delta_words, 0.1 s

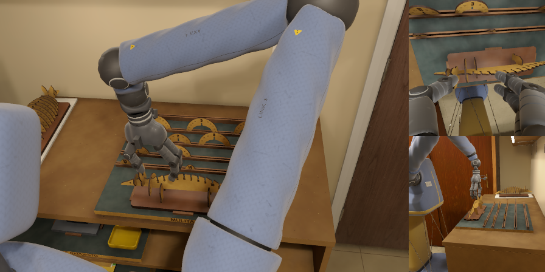R -163 766 760, 11 99 -2, 95 -11 -29, 79, tips 0 -52 177, 15 48 179, -15 49 178. Base. Camera 905, -2 65 76, 100 4 0

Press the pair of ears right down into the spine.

R up 5 near 1 tipaway 0 open 1t500500500i500500500m500500500 B500500500
